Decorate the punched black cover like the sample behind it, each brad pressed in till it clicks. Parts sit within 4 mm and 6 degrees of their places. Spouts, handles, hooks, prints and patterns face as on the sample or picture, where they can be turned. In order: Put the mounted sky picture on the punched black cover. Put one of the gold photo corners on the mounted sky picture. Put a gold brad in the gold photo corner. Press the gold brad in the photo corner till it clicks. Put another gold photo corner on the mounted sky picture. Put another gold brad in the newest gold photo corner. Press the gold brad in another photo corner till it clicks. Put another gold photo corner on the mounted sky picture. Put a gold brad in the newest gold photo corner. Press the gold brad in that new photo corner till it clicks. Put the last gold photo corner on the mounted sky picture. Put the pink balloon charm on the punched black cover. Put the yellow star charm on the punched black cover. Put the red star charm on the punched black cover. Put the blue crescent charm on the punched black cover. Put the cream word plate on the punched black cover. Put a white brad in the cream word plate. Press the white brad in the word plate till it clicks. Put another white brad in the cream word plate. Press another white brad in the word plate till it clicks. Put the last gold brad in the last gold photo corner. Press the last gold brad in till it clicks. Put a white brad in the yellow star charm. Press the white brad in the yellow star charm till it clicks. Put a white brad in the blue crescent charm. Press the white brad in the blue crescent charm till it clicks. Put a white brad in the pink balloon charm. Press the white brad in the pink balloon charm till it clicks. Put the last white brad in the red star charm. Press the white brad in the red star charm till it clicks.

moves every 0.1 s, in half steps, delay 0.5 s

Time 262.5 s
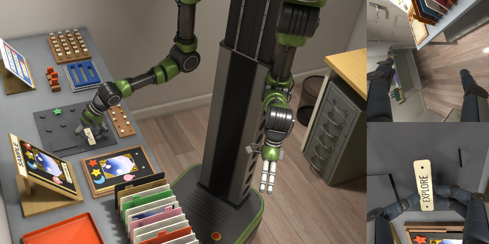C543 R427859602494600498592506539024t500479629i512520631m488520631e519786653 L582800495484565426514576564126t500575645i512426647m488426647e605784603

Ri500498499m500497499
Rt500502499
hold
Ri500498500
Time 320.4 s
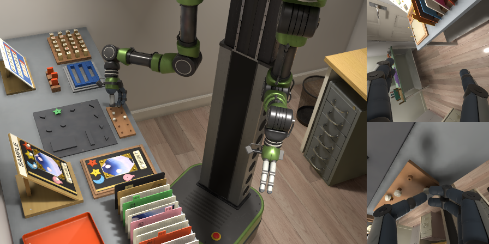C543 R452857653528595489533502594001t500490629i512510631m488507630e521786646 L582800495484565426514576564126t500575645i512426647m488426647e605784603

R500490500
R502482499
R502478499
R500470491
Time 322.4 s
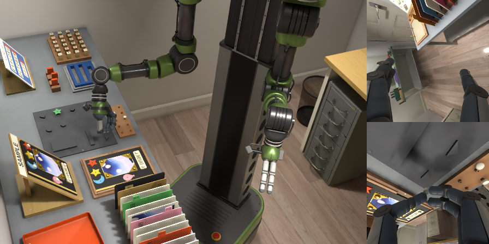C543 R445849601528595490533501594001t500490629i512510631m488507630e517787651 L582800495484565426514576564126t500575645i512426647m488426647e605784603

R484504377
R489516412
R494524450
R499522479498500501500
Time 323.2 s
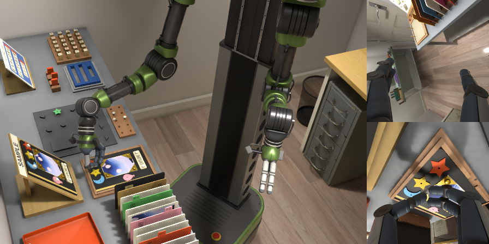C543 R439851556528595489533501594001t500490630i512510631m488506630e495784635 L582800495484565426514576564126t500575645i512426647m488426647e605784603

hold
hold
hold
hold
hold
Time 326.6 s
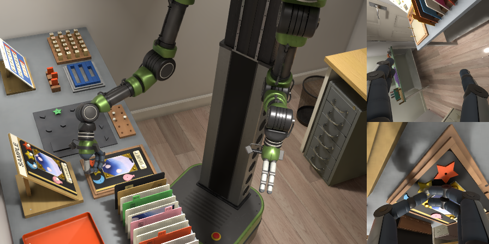C543 R438856556528595488533502594001t500490630i512510631m488506630e493783633 L582800495484565426514576564126t500575645i512426647m488426647e605784603

Rt500496500m500506501
hold
Ri500501500
R503498501i500500499m500502500
R503494501503500507500i500500499
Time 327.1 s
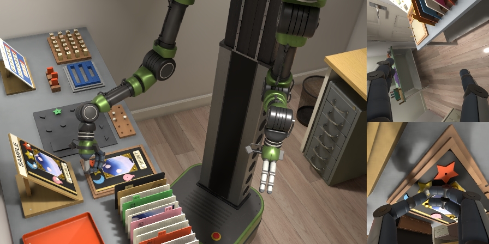C543 R438856556528595488533502594004t500488630i512511631m488508630e493783633 L582800495484565426514576564126t500575645i512426647m488426647e605784603

R503490501506500517500m500501500
R504488505510500526500
R504488509514500533500
R504492518515500535500
R500496522515500535500
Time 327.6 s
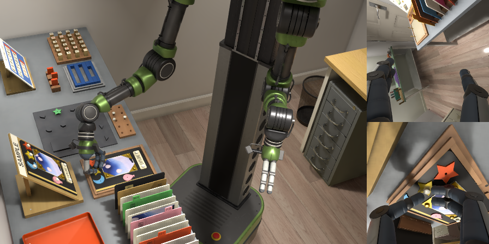C543 R438856556528595488533502594011t500485630i512514631m488513630e493783633 L582800495484565426514576564126t500575645i512426647m488426647e605784603

R498502519510500526500
R499508512
R499514503
R500522500
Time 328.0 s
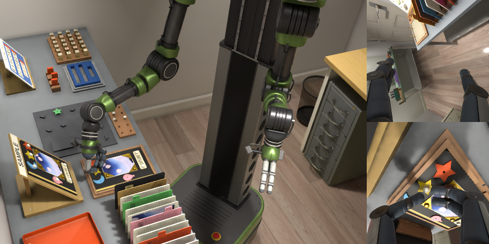C543 R439855556517598493533501594011t500485630i512514631m488514630e497784635 L582800495484565426514576564126t500575645i512426647m488426647e605784603

R502526499
R503532501
R504534503t500496503
R504534505
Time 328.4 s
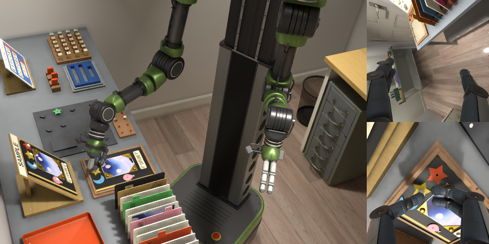C543 R438855559501600499533500594011t500485630i512514631m488514630e502785638 L582800495484565426514576564126t500575645i512426647m488426647e605784603

R505532506t500492507
Rt500490509
Rt500489511
R504528509t500487512
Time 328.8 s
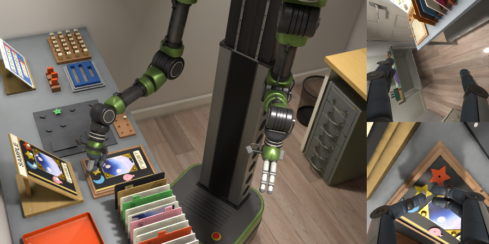C543 R438857558499600499533501594007t500489626i512514631m488514630e502785637 L582800495483565426514576564126t500575645i512426647m488426647e605784603

Rt500485513
Rt500484513
Rt500482514
Rt500481514
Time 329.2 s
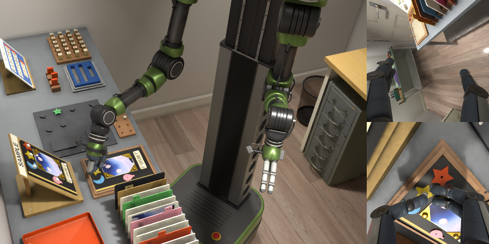C543 R437858558499600498533502594005t500491623i512514631m488514630e501785637 L583800495483565426514576564126t500575645i512426647m488426647e605784603

R504526509t500480514
R504516509t500480513
R504504509t500480512
R504492509t500480511
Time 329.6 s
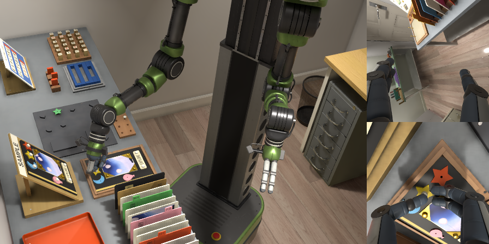C543 R437857558499600498533502594006t500491624i512514631m488514630e501785637 L583800495483565426513576563126t500575645i512426647m488426647e605784603

R503482507t500481510
R502474508
R502472519t500496501
R506472541501500497500t500511494
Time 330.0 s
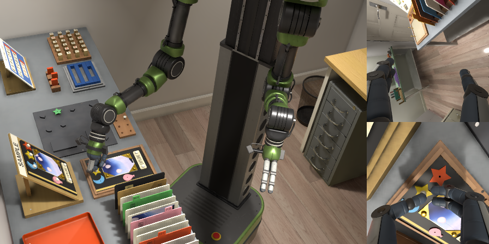C543 R438856558499600498533502594008t500488628i512514631m488514630e501785637 L583800495483565426514576563126t500575645i512426647m488426647e605784603

R509480571497500495500t500514492
R512490600496500491500
R514496622495500489500
R516500636496500486500
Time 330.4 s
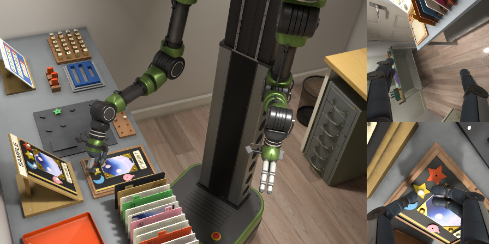C543 R438854559500600500533500594026t500470638i512514631m488514630e503786638 L582800495484565426514576564126t500575645i512426647m488426647e605785603

R517500643495500485500
R519500646494500483500
R517500647494500483500
R518500649494500483500
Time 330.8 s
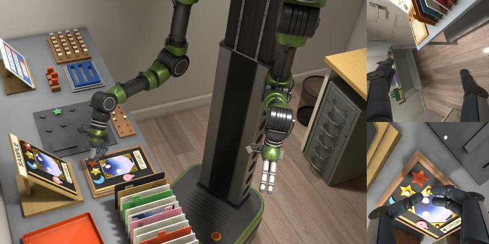C543 R439851571503600498533501594013t500484630i512514631m488514630e507786644 L582800495483565426514576564126t500575645i512426647m488426647e605784603

R518500649494500483500
R518500649494498483500
R519500646495498485500
R517502643496498486500
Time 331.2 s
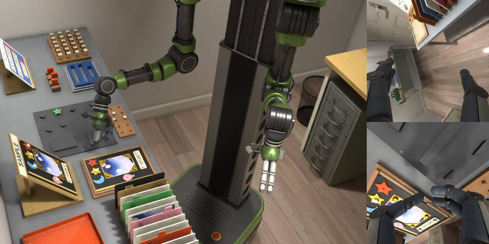C543 R442851594512599495533501594012t500484630i512514631m488514630e517787651 L582800495484565426514576564126t500575645i512426647m488426647e605784603

R515510626497500488500
R512520600498500490500
R508530569
R505534538
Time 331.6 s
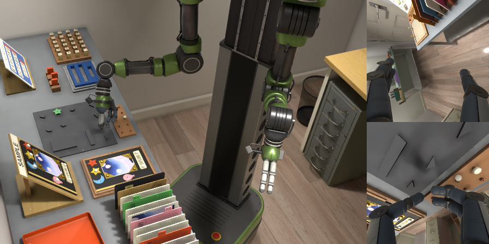C543 R445851618521597490533502594012t500484630i512514631m488514630e524786651 L582800495483565426514576564126t500575645i512426647m488426647e605784603

R501530517
hold
R501508502502500499500
hold
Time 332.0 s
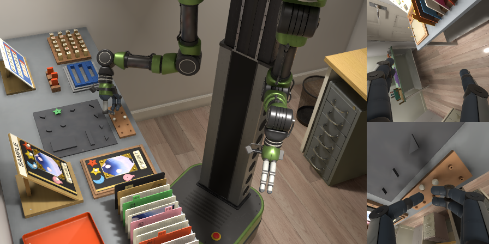C543 R447852637526596488533503594012t500484630i512514631m488514630e523786648 L582800495483565426514576564126t500575645i512426647m488426647e605784603

hold
hold
hold
hold
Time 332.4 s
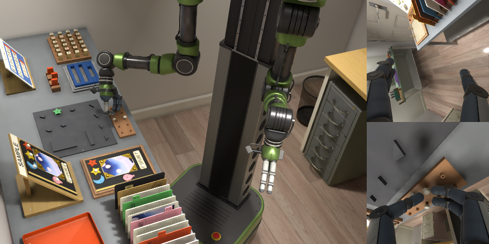C543 R448857640528595488533502594012t500484630i512514631m488514630e521786648 L582800495484565426514576564126t500575645i512426647m488426647e605784603

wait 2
Rt500506499i500495500m500495500
R500502500
Rt500505500i500495500m500495500
Rt500505500i500495500m500495500
Rt500505500i500499499m500495500
Rt500505500
Rt500502498i500496497m500500499
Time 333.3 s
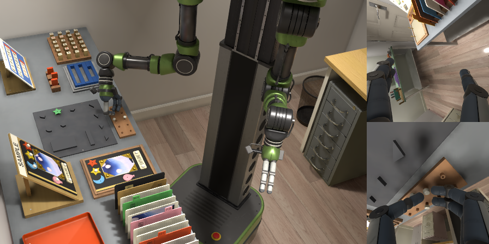C543 R447857640528595489533502594010t500485630i512513631m488513630e521786648 L582800495484565426514576564126t500575645i512426647m488426647e605784603

Rt500503497i500495497m500500499
R502500504
R501496502t500504498i500494498m500499499
R501492502
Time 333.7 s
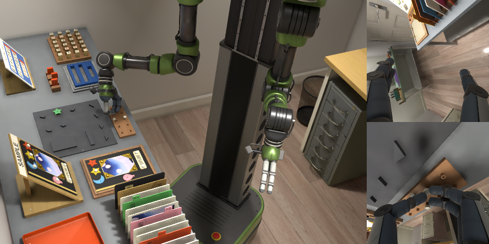C543 R447857640528595488533502594001t500490630i512511632m488507631e520786648 L582800495484565426514576564126t500575645i512426647m488426647e605784603

hold
Rt500503499i500495498m500500501
R501496502t500502499
Ri500495497
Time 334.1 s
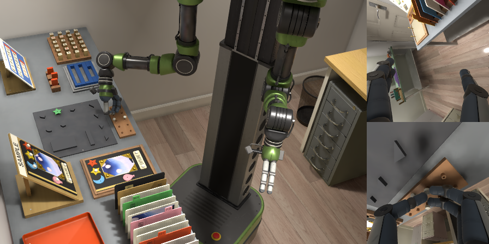C543 R447857640528595489533502594001t500491629i512511631m488506630e521786648 L582800495484565426514576564126t500575645i512426647m488426647e605784603

hold
hold
R503494501
R503490501
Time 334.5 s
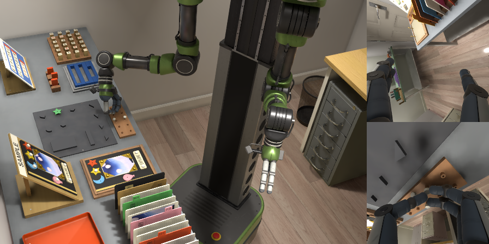C543 R447856640528595489533502594000t500491629i512511632m488505629e521786648 L582800495484565426514576564126t500575645i512426647m488426647e605784603

R503484501
R502478499
R500472491500498500500
R500468478500496500500
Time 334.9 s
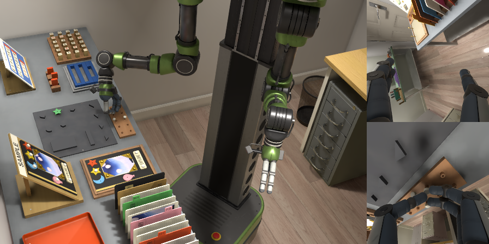C543 R447856640528595489533502594000t500490630i512511632m488505630e521786648 L582800495484565426514576564126t500575645i512426647m488426647e605784603

R498472445500492500500
R499482414500488500500
R497490382500484500500
R497496364498480501500
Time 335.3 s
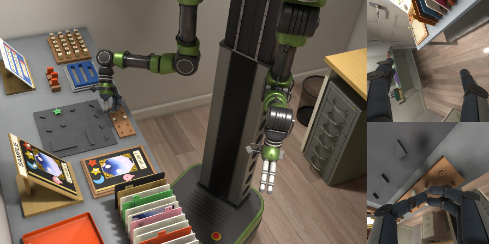C543 R447854640528595489533502594000t500490630i512511632m488505630e521786648 L582800495484565426514576564126t500575645i512426647m488426647e605784603

R497498353497478499500
R497500349497476499500
R496498347497476499500t500503498i500495497m500500499
R496498347498474501500t500504498
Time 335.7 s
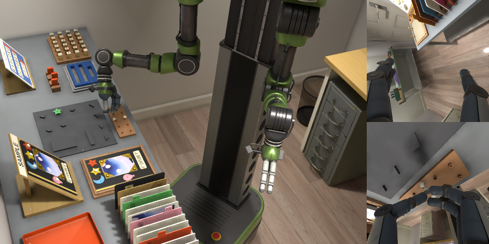C543 R447850633528595490529501596000t500490630i512510632m488505630e522786649 L582800495484565426514576564126t500575645i512426647m488426647e605784603

R497498349498474501500m500499499
R497498349498474501500i500494497
R497498349498474501500i500494496
R496498347498474501500
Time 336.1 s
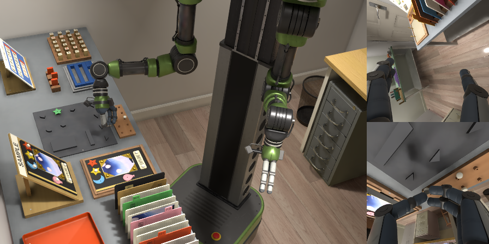C543 R446849610530595494518501598000t500490630i512510632m488505630e517787650 L582800495484565426514576564126t500575645i512426647m488426647e605784603

R496498347498476501500
R497498349497478499500
R498500361497480499500
R499506381498484501500
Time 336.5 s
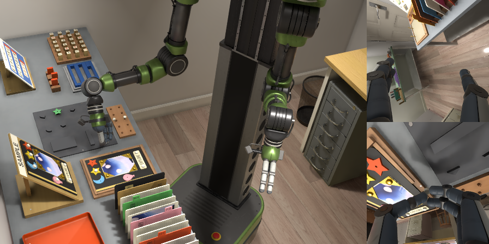C543 R446849586530595498503501600000t500491630i512511632m488505629e505786645 L582800495484565426514576564126t500575645i512426647m488426647e605784603

R499516419498490501500
R500524453498494501500
R500520482
Rt500502499i500495497m500501501
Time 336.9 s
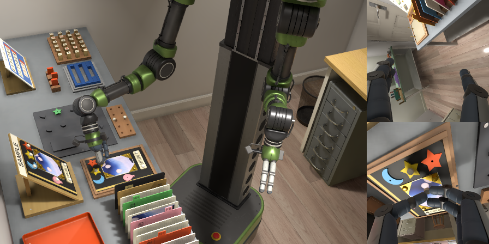C543 R445849561530595502489501599000t500491630i512511632m488505629e492783632 L582800495484565426514576564126t500575645i512426647m488426647e605784603

hold
hold
hold
hold
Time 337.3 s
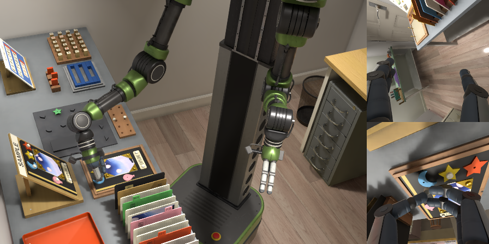C543 R444852545530595504482501598000t500491630i512511632m488505629e483777620 L582800495484565426514576564126t500575645i512426647m488426647e605784603

hold
hold
hold
R499500498
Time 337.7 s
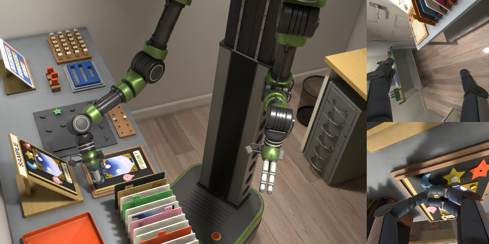C543 R444853544530595504481502598000t500490630i512511632m488505630e483776619 L582800495484565426514576564126t500575645i512426647m488426647e605784603

hold
R498502496
R499502498
R502504499
R503504501
R505506502
R504506500
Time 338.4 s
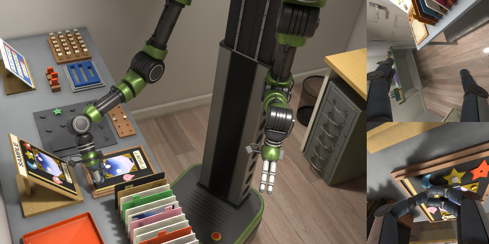C543 R444854544530595504481502598000t500490630i512511632m488505630e482776618 L582800495484565426514576564126t500575645i512426647m488426647e605784603

R504506500
R502504499
R500504500
R500504500
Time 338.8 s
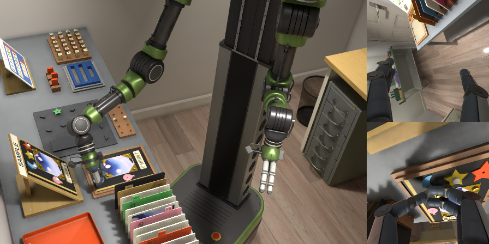C543 R444854544530595504481502598000t500490630i512511632m488505630e482776618 L582800495484565426514576564126t500575645i512426647m488426647e605784603

hold
hold
hold
Rt500502499i500496498
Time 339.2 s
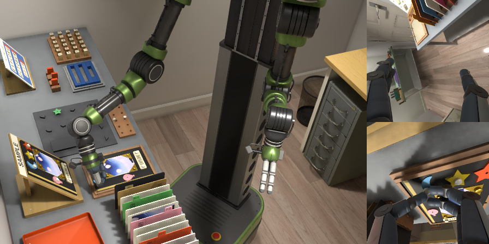C543 R445856544530595504481502598000t500490630i512511632m488505630e482776618 L582800495484565426514576564126t500575645i512426647m488426647e605784603

Rt500501500i500499500
Rt500499500i500501500m500501500
Rt500498500i500502500m500503500
Rt500496500i500504500m500504500
Rt500495500i500505500m500507500
Ri500502499
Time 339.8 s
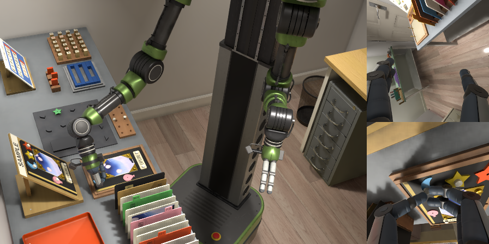C543 R444856543530595504481502598000t500490630i512510632m488505630e482775617 L582800495484565426514576564126t500575645i512426647m488426647e605784603

hold
R501498502501500502500
R502494504500500509500m500502501
R504490503498500519500
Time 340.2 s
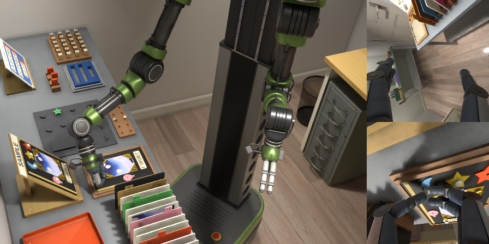C543 R444856543530595504481502598004t500489630i512512632m488507630e482775617 L582800495484565426514576564126t500575645i512426647m488426647e605784603

R503488505496500529500
R501490511495500536500
R494492516494500538500
R491498522495500536500
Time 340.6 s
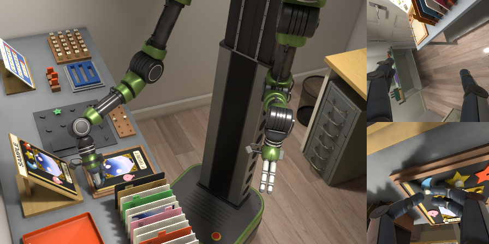C543 R444856543530595504481502598011t500485630i512514631m488513630e482775617 L582800495484565426514576564126t500575645i512426647m488426647e605784603

R491502518495500527500
R494508512
R499514503
R502520499501500502500
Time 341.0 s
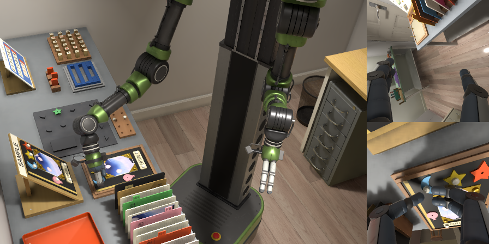C543 R444855544517598502481501598012t500485630i512514631m488514631e488779622 L582800495484565426514576564126t500575645i512426647m488426647e605784603

R504526498
R504532500
R504534503t500496503
R504536505t500494505
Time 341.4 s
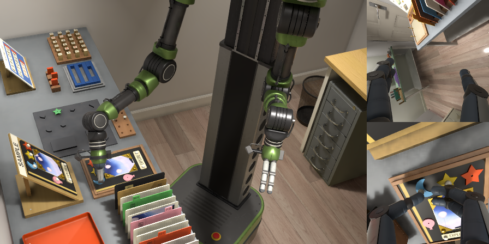C543 R442855546501600500481500598012t500485630i512514631m488514631e494782628 L582800495484565426514576564126t500575645i512426647m488426647e605784603

Rt500492507
Rt500489510
Rt500487512
Rt500485513
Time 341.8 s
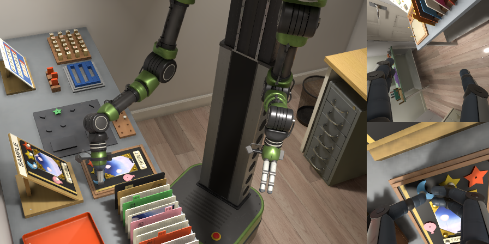C543 R442857545500600499481501598007t500490625i512514631m488514631e494782627 L582800495483565426514576564126t500575645i512426647m488426647e605784603

Rt500484514
Rt500482514
Rt500481514
Rt500480514
R502526510t500479514
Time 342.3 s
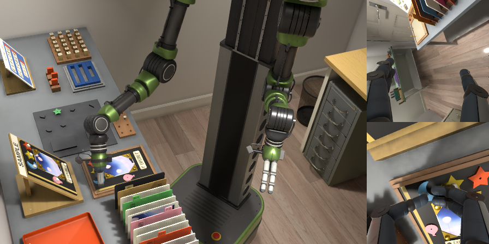C543 R442858545499600499481501598005t500492622i512514631m488514631e493782626 L583800495483565426514576563126t500575645i512426647m488426647e605784603

R502516510t500479513
R502504510t500479513
R502492508t500479511
R502482508
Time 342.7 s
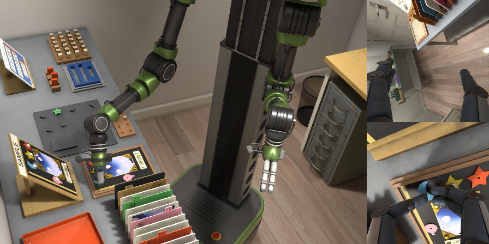C543 R442857545499600498481501598006t500491625i512514631m488514631e493782626 L583800495483565426514576563126t500575645i512426647m488426647e605784603

R503474507
R507474523t500492503
R511472546501502497500t500510495
R519482582502502495500t500514493
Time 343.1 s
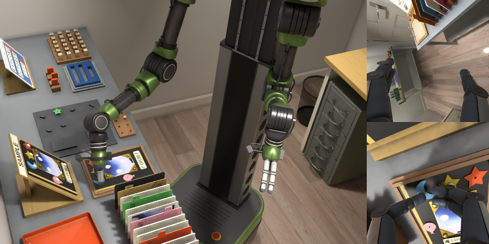C543 R442856546499600499481501598010t500487629i512514631m488514631e494782627 L583800495483565426514576563126t500575645i512426647m488426647e605784603

R522490611500504491500t500513493
R527498636501506488500
R528500648502506486500
R531500654503506483500
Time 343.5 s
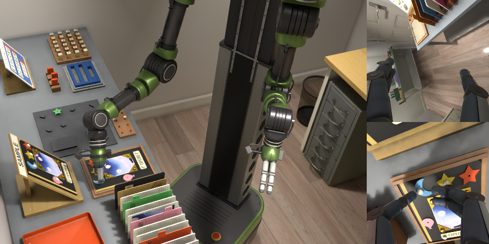C543 R442853547500600500481500598027t500469638i512514631m488514631e495783629 L582800494484565426514576564126t500575645i512426647m488426647e605785603

R532500655503506483500
R532500655502508481500
R533500657502508481500
R531500658502508481500
